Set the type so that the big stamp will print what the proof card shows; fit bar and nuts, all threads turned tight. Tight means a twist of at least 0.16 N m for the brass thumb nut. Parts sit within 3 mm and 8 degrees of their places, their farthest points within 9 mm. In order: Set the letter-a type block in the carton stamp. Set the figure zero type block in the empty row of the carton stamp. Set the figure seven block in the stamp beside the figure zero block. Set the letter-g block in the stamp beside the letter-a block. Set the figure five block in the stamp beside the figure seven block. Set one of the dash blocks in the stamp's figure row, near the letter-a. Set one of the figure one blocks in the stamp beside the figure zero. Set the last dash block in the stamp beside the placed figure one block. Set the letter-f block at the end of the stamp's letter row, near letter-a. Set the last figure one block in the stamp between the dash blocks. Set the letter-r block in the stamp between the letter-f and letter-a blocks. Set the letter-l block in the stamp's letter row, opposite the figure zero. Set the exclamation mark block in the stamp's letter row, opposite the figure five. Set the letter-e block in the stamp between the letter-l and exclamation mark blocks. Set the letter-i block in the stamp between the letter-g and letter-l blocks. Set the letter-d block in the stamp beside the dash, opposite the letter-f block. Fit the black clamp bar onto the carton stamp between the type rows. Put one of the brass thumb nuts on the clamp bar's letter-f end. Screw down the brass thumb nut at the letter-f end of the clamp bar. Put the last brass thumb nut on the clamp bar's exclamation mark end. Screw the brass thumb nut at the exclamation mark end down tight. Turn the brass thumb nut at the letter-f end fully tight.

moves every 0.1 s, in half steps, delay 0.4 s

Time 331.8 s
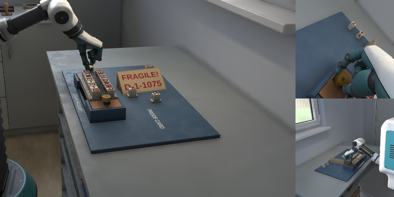C524 R455614573499600500583500555001t500536624i529559625m507544569r490542562l478541556e360587557

Rt511505498i494495497
Rt511506498i493494497
Rt511507498i493493498
Rt511509498i495492498
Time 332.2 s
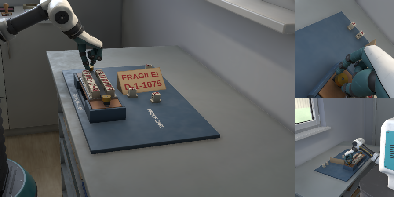C524 R455614574499600500583500555003t503534624i526560625m507544569r490542562l478541556e360587557

Ri496491497
Rt504500500i497500500
Rt502497499i498503499
Rt502496499i500504499
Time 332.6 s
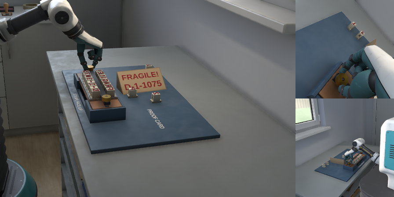C524 R455614574499600500583500555010t510530625i518564626m507544569r490542562l478541556e360587557

Rt499497500i503503500
Rt492499500i508501500
Rt486504500i512496500
Rt486507500i513493500
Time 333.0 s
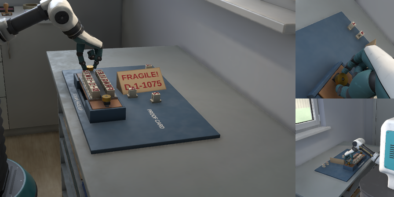C524 R455613574499600500583500555013t514528624i515567625m507544569r490542562l478541556e360587557

Rt492508500i508492500
Rt500509499i500492499
Rt507510499i495490498
Rt508510499i494490498
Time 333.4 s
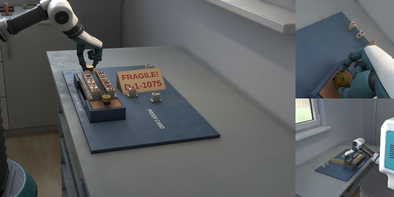C524 R455614573499600500583500555013t504528624i526567625m507544569r490542562l478541556e360587557

Rt509506500i496493498
Ri496494498
R498498501t509505499i495494497
Rt510505498i494495497
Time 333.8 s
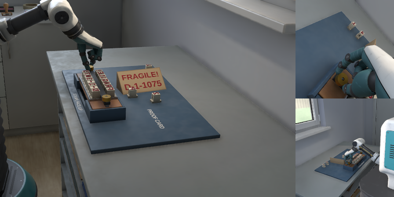C524 R455614574499600500583500555001t501536624i528559625m507544569r490542562l478541556e360587557

Rt512506498i494494497
Rt512507498i494493497
Rt511508498i494492498
Rt510509497
Rt509510497
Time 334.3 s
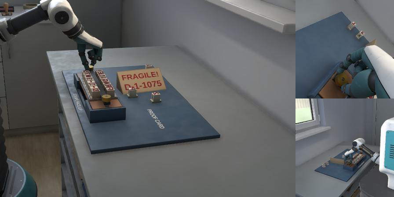C524 R455614574499600501583500555004t503534624i525561625m507544569r490542562l478541556e360587557

Rt503499500i498501500
Rt502496500i499504500
R497498502t499496500
Rt494498499i505502499
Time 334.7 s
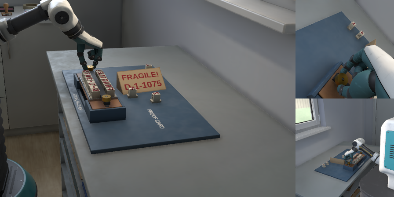C524 R455614574500600500583500555010t512530624i516565626m507544569r490542562l478541556e360587557

Rt489502500i511498500
Rt486506500i514495500
Rt490508500i511493500
Rt497508500i504492499
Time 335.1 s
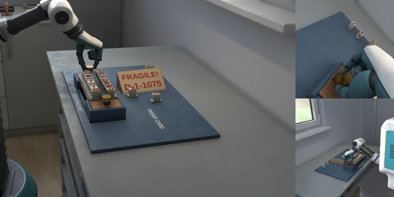C524 R455614573499600500583500555015t514527624i515568626m507544569r490542562l478541556e360587557

Rt504510499i497491498
Rt508510499i494490497
Rt509506500i495493498
Ri495494498
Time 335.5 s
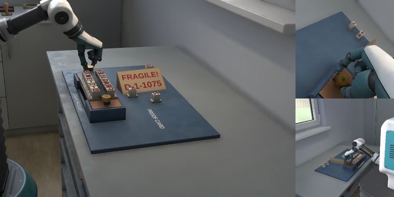C524 R455614574499600500583500555007t499532624i531563626m507544569r490542562l478541556e360587557

Rt509505499
Rt510506499i495494498
Rt511506498i494495497
Rt512507498i494494497
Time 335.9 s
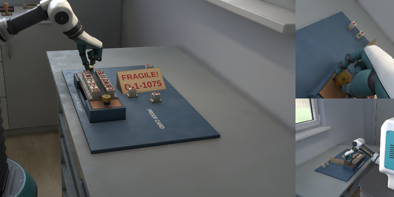C524 R455614574499600500583500555001t501536624i528559625m507544569r490542562l478541556e360587557

Rt512508497i494493497
Rt511509497i495492497
hold
Rt504500500i497501500
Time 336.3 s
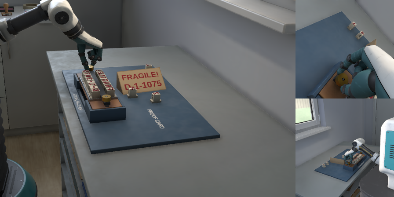C524 R455614574499600501583500555006t504532625i524561626m507544569r490542562l478541556e360587557

Rt502497500i499504500
Rt501496500i499504500
Rt497497500i503503500
Rt491500500i509500500
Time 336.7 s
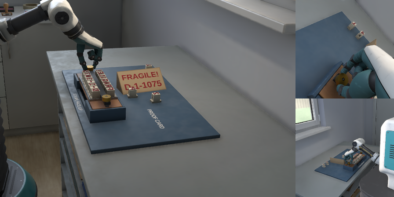C524 R455614574499600500583500555010t513530624i517565625m507544569r490542562l478541556e360587557

Rt486505500i513495500
Rt487508500i513493500
Rt493508500i506492500
Rt502509499i499492499
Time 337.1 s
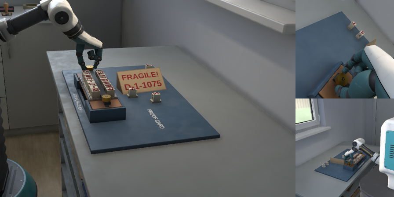C524 R455614574499600500583500555016t514526624i516569625m507544569r490542562l478541556e360587557

Rt507510499i494490498
Rt508509498i494491497
Rt509506499i496494498
Ri496494498
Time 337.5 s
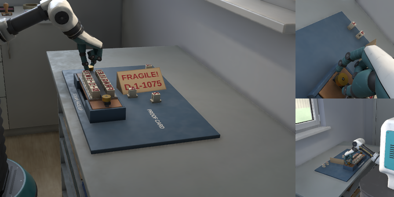C524 R455614574499600500583500555006t498532625i531562626m507544569r490542562l478541556e360587557

Rt510505499i496495498
Rt511505499i495495498
Rt512506498i494495497
Rt512507498i494494497
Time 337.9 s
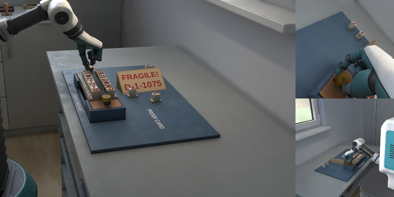C524 R455614574499600500583500555001t501535624i527559625m507544569r490542562l478541556e360587557

Rt511508497i494493497
Rt510509497i495492497
hold
Rt503498500i498502500
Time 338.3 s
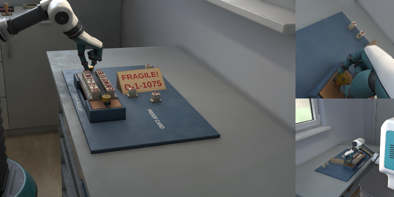C524 R455614574499600501583500555006t505532624i523562626m507544569r490542562l478541556e360587557

Rt501496500i500505500
Rt499496500i502504500
Rt494498500i507502500
Rt488503500i512497500
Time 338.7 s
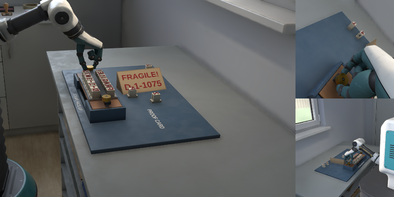C524 R455614574499600500583500555010t514530624i515565625m507544569r490542562l478541556e360587557

Rt486507500i513493500
Rt490508500i509492500
Rt498509500i502492500
Rt505510499i496491498
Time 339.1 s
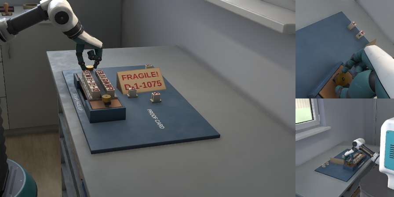C524 R455614574500600500583500555016t512526624i518569625m507544569r490542562l478541556e360587557

Rt509510499i494490497
Rt509506500i495493498
Ri496494498
Rt509505499i495494498
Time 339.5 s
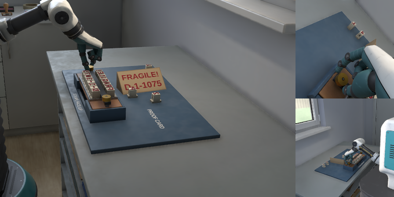C524 R455614574499600500583500555004t499534624i531561625m507544569r490542562l478541556e360587557

Rt510505498i494495497
Rt512505498i494495497
Rt512507498i494494497
Rt512508498i495493498
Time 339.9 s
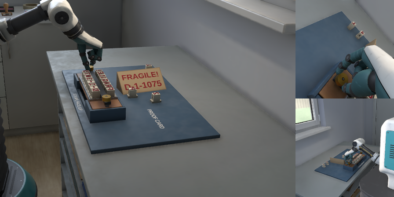C524 R455614574499600500583500555002t501535625i527559625m507544569r490542562l478541556e360587557

Ri495492498
Rt510510497
Rt505508498i498492498
Rt503502499i499498499
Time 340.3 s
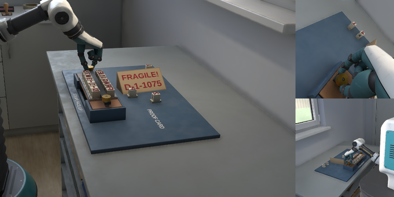C524 R455614574499600501583500555008t507531624i520563625m507544569r490542562l478541556e360587557

Rt502496500i499504500
Rt502495500i500505500
hold
hold
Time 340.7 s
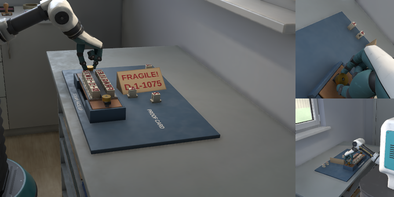C524 R455614574499600500583500555010t512530624i516565626m507544569r490542562l478541556e360587557

hold
hold
Rm500500501
Rt501500500i500499500m499500502r500500502l500498503
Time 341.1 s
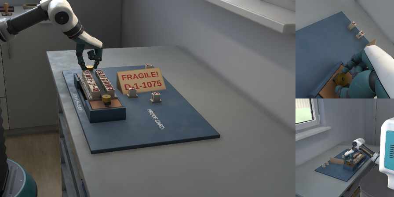C524 R455614574499600500583500555017t514525624i515570626m507544569r490542562l478541556e360587557

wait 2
Rt500495501i500506501m500500504
Rt500485502i500517502m499502523r499499501
Rt500472500i506524501m498530548
Rt501470498i507523499m498556547r500499501l501500501
Ri506516497m500553527r500499501
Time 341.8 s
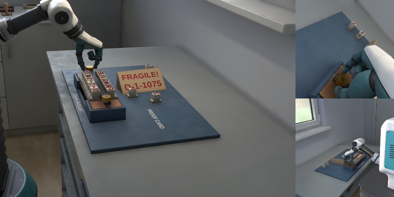C524 R455614574499600500583500555017t515525624i515569626m506544571r490542564l478539558e360587557

Rt500489498i504512497m502532507
R498498501m502514500r500499501
Rm501508500r500500501
Rt500499500
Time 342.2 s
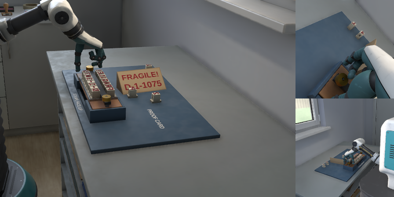C524 R455614574500600500583500555068t515499625i520594627m504569618r490541565l478539559e360587557

Rt500509501i500491501m500489500
R500494503t500511501i500488501m500488500
Rt500514501i500487500m500489500
R498494504i500489500m500488500
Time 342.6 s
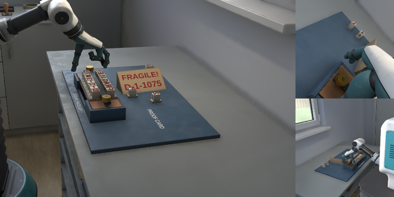C524 R455614574499600500583500555096t515488623i524606624m506606625r490540566l479539559e360587557

Ri500488500m500488500
Ri500487500m500488500
Rt500502498i500488500m500488500
Rt500509499i500495500m500490500
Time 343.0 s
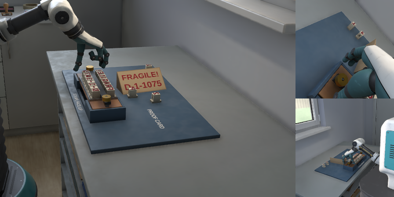C524 R455614574499600500583500555081t515498624i524593625m506594625r490540566l479539559e361587558

Rt500511500i500495500m500495500
Rt500512500i500496500m500497500
Rt500501500i500499500
Rt500504500i500496500m500496499r500500499l500500499
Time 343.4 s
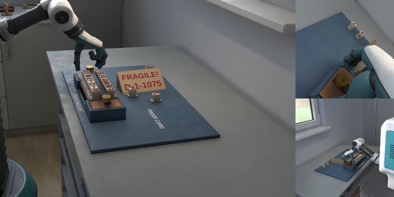C524 R455613574499600500583500555059t515504625i524578625m506579626r490540566l479539559e360587558

Rt500504500i500499500m500499500r501500500l500500501
Rr500500501l500500501
Rt500502500i500500499r500500501l500500501
Rt500502500i500501500m500501500
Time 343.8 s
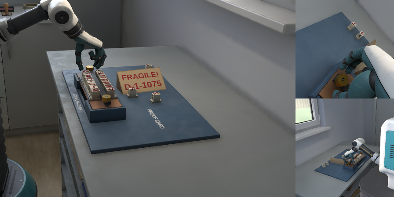C524 R455613574499600500583500555042t515516624i524573625m506573626r490540566l479539559e360587558

R498496501500494500500
R498498501500482500500l500500499
R498498501499470498500
R498496501499462498500
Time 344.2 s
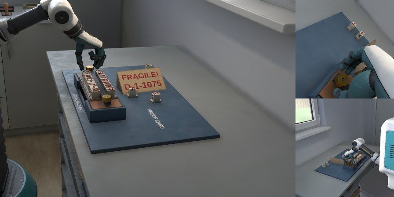C524 R455613574499600500583500555037t515520624i524572625m506572625r490540566l479539560e360587558

R498496501500458500500
R498496501500456500500
R498498501500458500500
R498498501500462500500
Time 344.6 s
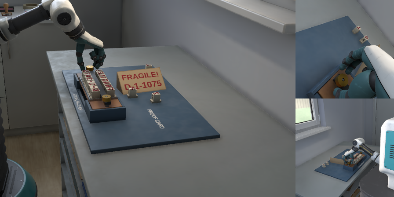C524 R455614574500600500573500569037t515521624i524573625m506572625r490540566l478539559e363586555

R497496502502472499500
R497496502502484499500
hold
hold
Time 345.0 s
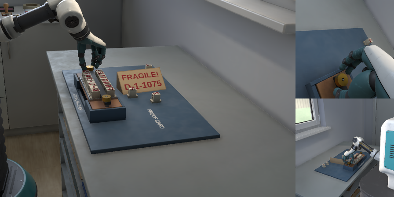C524 R455614574500600500553500585037t515521624i524573625m506572625r490540566l478539559e367583553

Rt500504500i500496500m500496500
Rt500505500i500495500m500495500
Rt500505500i500495500m500495500
Rt500505500i500495500m500495500
Rt500504500i500495500m500495500
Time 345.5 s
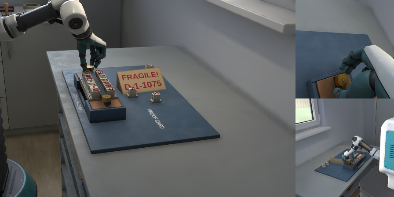C524 R455614574500600501544499590035t515522624i524572625m506572625r490540566l478539559e370581552

Rt499500500i500495500m500495500
Ri500495500m500495500
Ri500495500m500499500
Ri500494500
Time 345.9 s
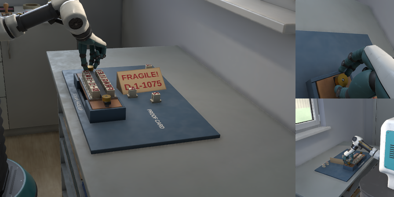C524 R455614574500600500544500590024t515526625i524566625m506566625r490540566l478539559e370581552

Rt501514497i499495498m500494497r500500499
R497496500t502526492i498490496m500488495r500500497l501500497
hold
Rt502527490i497487495m499487494r500500497
Rr500500497l501501497
Rr500500497
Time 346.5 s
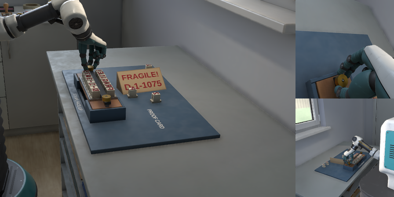C524 R455614574500600500544500590019t515527625i524560626m506561625r490540566l478539559e370581552

Rr500500497
Rt502525491r500500497l500500498
hold
R498496501499506498500r500501497l500500498
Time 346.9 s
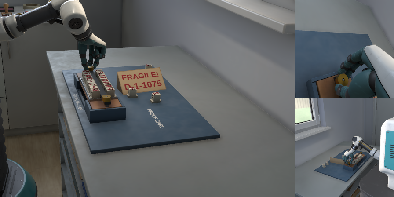C524 R455614574500600501544500590017t516529624i523561626m505561625r490540562l479539556e369581552

R498496501499518498500t502529489i498485494m500485493l500501498
R498496501500532500500t502532486i498483493m500484492
R498496501500538500500t503535484i497482492m500482491r499501499
R500496500500538500500l500501500
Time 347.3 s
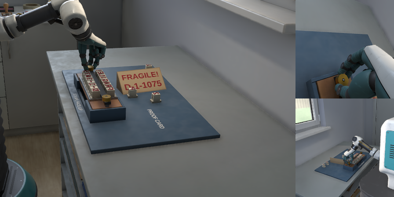C524 R455614574500600501544499590017t516529624i523561626m505561625r490540559l479540553e369581552

R501494502500538500500t503529488i497487494m500484492r499501499l500501499
R500494500500538500500t503526490i498489495m500485493r500501499
R500496500499538498500t503529488i498487495m499483492r500502499
R498496501499538498500t504533486i498485494m498481491
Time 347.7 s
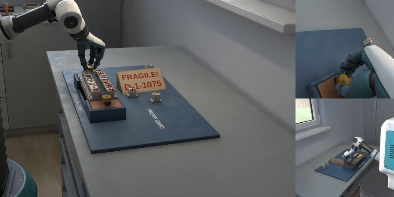C524 R455614574500600500559500581015t515530624i524559625m506562625r490541557l479541551e366584553

R498494501500538500500t505534485
R500494500498532501500i497485494m499480490
R500496500498520501500i496486494l500500501
hold
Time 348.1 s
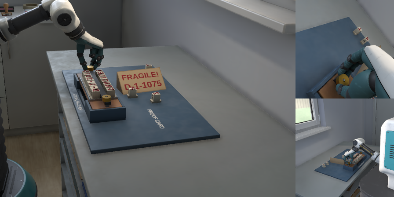C524 R455614574500600500578499563016t514530624i523559625m507562625r490542556l478542550e361587556

hold
R499496498500514500500t508534485
R499496498500528500500
R500496500499538498500
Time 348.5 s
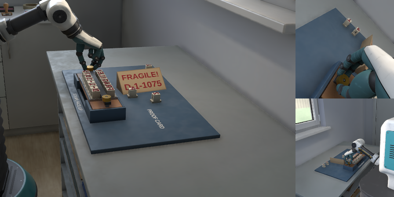C524 R455614574500600500589500546015t513530624i524558624m506562625r490543556l478542550e359589560

R500496500497536500500
R497494500498524501500
hold
hold
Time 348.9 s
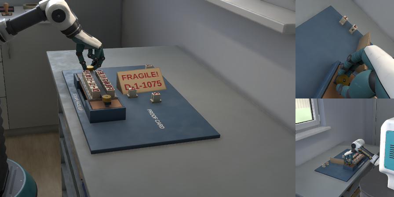C524 R455614574500600501593500537015t514530624i523558625m506562625r490543556l478542551e358589562

hold
R499496498500516500500
R500496500500530500500
R500496500499536498500
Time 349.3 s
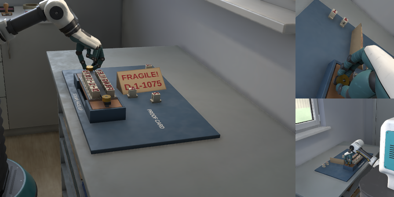C524 R455614574500600500598500521015t514530624i523558624m506562625r490543556l478542551e357590567

R500496500499534498500
R497496500500524500500
hold
hold
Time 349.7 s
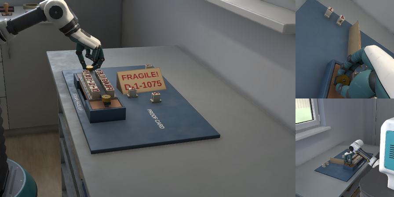C524 R455614574500600500600500509015t514530624i523558624m506562625r490543556l478542551e356591571

hold
R498496501500500500500t508535484i498487494m499479489
hold
hold
